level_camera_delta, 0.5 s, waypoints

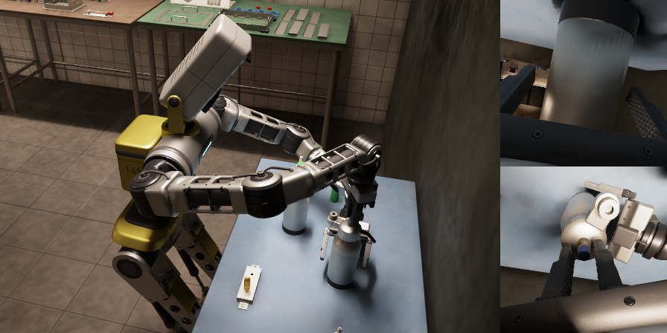R 291 806 936, 0 100 0, -19 0 98, 24. L 291 970 938, -25 42 -87, 96 0 -28, 107. Base. Camera 1050, 2 57 82, 100 -3 0

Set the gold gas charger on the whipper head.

R500492500500499500500 L500500501500500499459 B500500500
